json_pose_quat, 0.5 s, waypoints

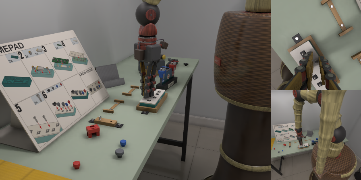R 493 81 55, 0 0 -100, 60 -80 0, 14. Base. Camera 586 939 382, -6 -94 -35, -100 6 0
{"arm": {"position": [0.493, 0.081, 0.055], "rotation": [0.001, -0.950, -0.313, 0.001], "gripper": 0.014}, "base": [0.000, 0.000, 0.000]}

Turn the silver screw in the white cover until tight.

{"arm": {"position": [0.487, 0.083, 0.053], "rotation": [0.005, -0.647, -0.762, 0.000]}}
